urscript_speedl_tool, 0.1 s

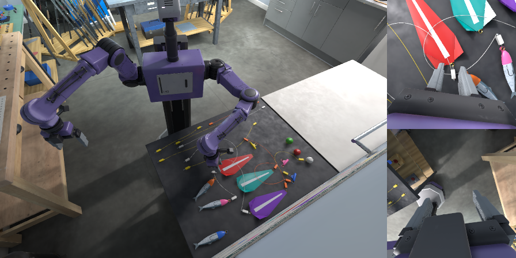R -511 661 400, 0 100 0, -99 0 -14, 94. L 135 875 397, 33 94 -8, -24 0 -97, 34. Base. Camera 934, 0 81 59, 100 -1 0

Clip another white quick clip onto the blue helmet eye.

speedl(in_tool([0.000, 0.000, 0.000, 0.00, 0.00, 0.00]), a=5) # right
rq_move(0) # right
speedl(in_tool([0.018, -0.094, -0.085, -0.61, -0.01, 1.66]), a=5) # left
rq_move(163) # left
set_base([0.000, 0.000, 0.00])
